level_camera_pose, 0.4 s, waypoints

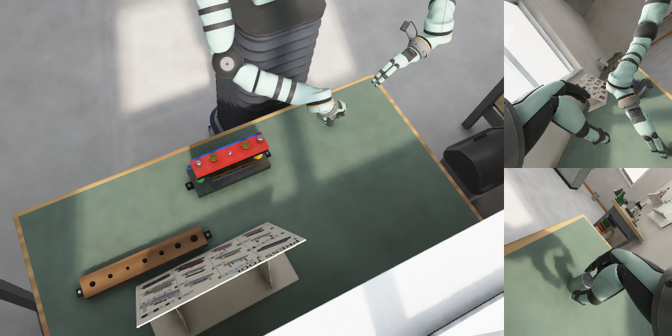R 322 1195 791, 0 100 0, 90 0 44, 24, tips 12 14 104, 13 65 106, 5 37 62. L 418 976 788, -47 85 -23, 55 49 68, 69, tips 13 2 105, 20 -80 105, 5 -81 105. Base. Camera 1229, 4 89 45, 100 -4 0
R581799448500600500590500544024t500500500i500500500m500500500 L604744447453585477555549568069t500500500i500500500m500500500 B500500500

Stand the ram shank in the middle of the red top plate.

R581799448500600500590500543016t500505500i500494500 L604744447453585477555549568070t500501500i500499500
